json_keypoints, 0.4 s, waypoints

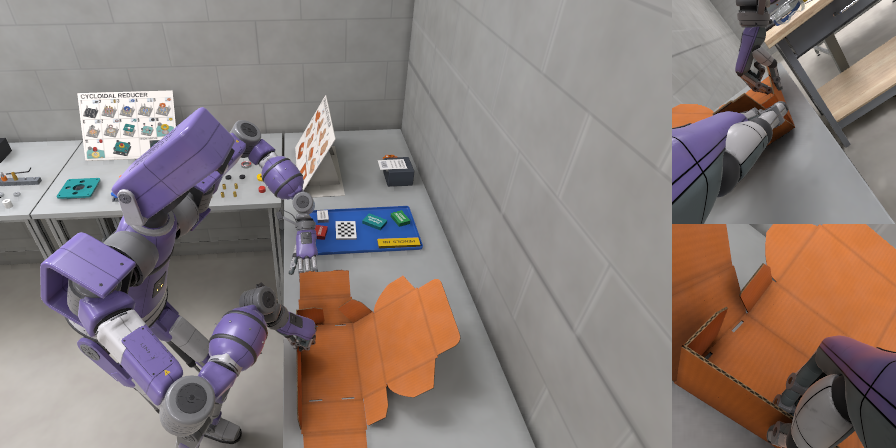R 427 38 52, -4 -2 -100, 92 38 -5, 0, tips 16 35 123, 22 46 124, 6 46 123, -10 43 56. L 334 302 54, 7 -15 -99, -42 89 -17, 28, tips 55 -104 74, 27 -144 97, 5 -151 105, -17 -144 98. Base. Camera 756 -667 1093, -24 74 -62, 95 31 0
{"right": {"points": [432.0, 40.2, 172.0, 417.5, 34.3, 52.6, 436.0, 42.0, 51.7], "thumb": [15.5, 34.5, 122.8], "index": [22.4, 46.2, 123.8], "middle": [6.0, 46.4, 123.3], "ring": [-10.0, 43.4, 56.1]}, "left": {"points": [325.2, 320.5, 172.0, 323.8, 323.5, 49.7, 344.2, 280.6, 57.9], "thumb": [55.4, -104.0, 74.5], "index": [26.7, -143.6, 96.8], "middle": [4.6, -151.0, 104.6], "ring": [-17.4, -144.3, 97.7]}, "base": [0.0, 0.0, 0.000]}

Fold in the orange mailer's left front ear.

{"right": {"points": [431.4, 40.2, 165.0, 416.5, 34.0, 45.7, 434.9, 41.7, 44.7], "thumb": [20.3, 71.4, 102.8], "index": [17.9, 29.0, 114.3], "middle": [4.5, 31.0, 112.8], "ring": [-10.0, 42.5, 56.0]}, "left": {"points": [346.3, 276.3, 205.3, 346.0, 277.3, 82.7, 367.1, 232.7, 92.6], "thumb": [55.8, -104.2, 74.5], "index": [26.1, -142.7, 97.7], "middle": [3.6, -155.0, 100.6], "ring": [-17.3, -144.5, 97.5]}, "base": [-0.1, 0.0, 0.000]}
